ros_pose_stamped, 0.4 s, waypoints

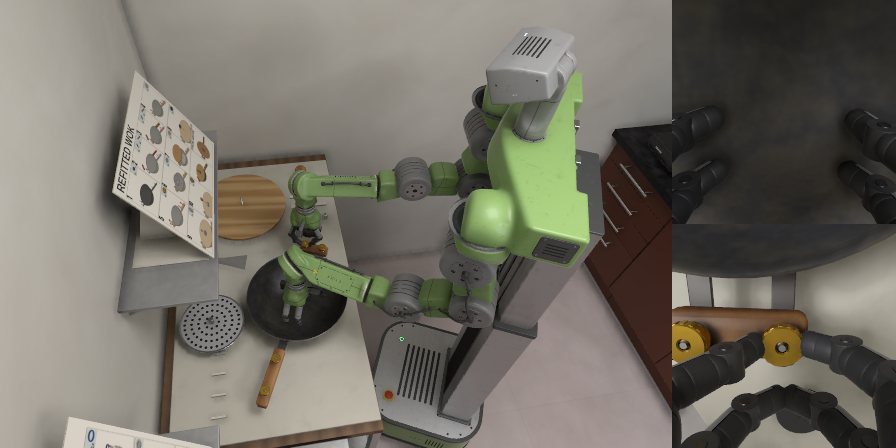R 532 -43 100, 0 0 -100, 99 11 0, 17, tips 19 -17 145, 18 16 146, -18 5 145, -18 -5 145. L 487 170 31, 1 0 -100, -3 100 0, 70, tips 18 43 147, 18 -43 146, -18 -43 147, -18 43 147. Base. Camera 200 825 1327, 16 -61 -78, -96 -29 2
right_pose: {position: {x: 0.5323, y: -0.0431, z: 0.0997}, orientation: {x: 0.666, y: 0.746, z: 0.002, w: 0.001}}
right_gripper: {position: 0.0165}
right_thumb: {thumb_x: 0.0185, thumb_y: -0.0169, thumb_z: 0.1450}
right_index: {index_x: 0.0184, index_y: 0.0156, index_z: 0.1457}
right_middle: {middle_x: -0.0184, middle_y: 0.0046, middle_z: 0.1449}
right_ring: {ring_x: -0.0184, ring_y: -0.0048, ring_z: 0.1448}
left_pose: {position: {x: 0.4875, y: 0.1704, z: 0.0306}, orientation: {x: -0.014, y: 1.000, z: 0.000, w: 0.004}}
left_gripper: {position: 0.0703}
left_thumb: {thumb_x: 0.0184, thumb_y: 0.0432, thumb_z: 0.1466}
left_index: {index_x: 0.0184, index_y: -0.0431, index_z: 0.1465}
left_middle: {middle_x: -0.0184, middle_y: -0.0430, middle_z: 0.1466}
left_ring: {ring_x: -0.0184, ring_y: 0.0432, ring_z: 0.1468}
base: {forward: 0.0000, left: 0.0000, turn_left: 0.000}

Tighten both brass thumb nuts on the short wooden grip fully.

right_pose: {position: {x: 0.5313, y: -0.0434, z: 0.0992}, orientation: {x: 0.712, y: 0.703, z: 0.000, w: 0.000}}
right_gripper: {position: 0.0015}
right_thumb: {thumb_x: 0.0187, thumb_y: 0.0064, thumb_z: 0.1335}
right_index: {index_x: 0.0184, index_y: -0.0202, index_z: 0.1257}
right_middle: {middle_x: -0.0184, middle_y: -0.0280, middle_z: 0.1218}
right_ring: {ring_x: -0.0184, ring_y: 0.0280, ring_z: 0.1228}
left_pose: {position: {x: 0.4848, y: 0.1709, z: 0.0176}, orientation: {x: -0.015, y: 1.000, z: 0.001, w: -0.001}}
left_gripper: {position: 0.0687}
left_thumb: {thumb_x: 0.0184, thumb_y: 0.0426, thumb_z: 0.1466}
left_index: {index_x: 0.0184, index_y: -0.0418, index_z: 0.1480}
left_middle: {middle_x: -0.0184, middle_y: -0.0434, middle_z: 0.1466}
left_ring: {ring_x: -0.0184, ring_y: 0.0402, ring_z: 0.1468}
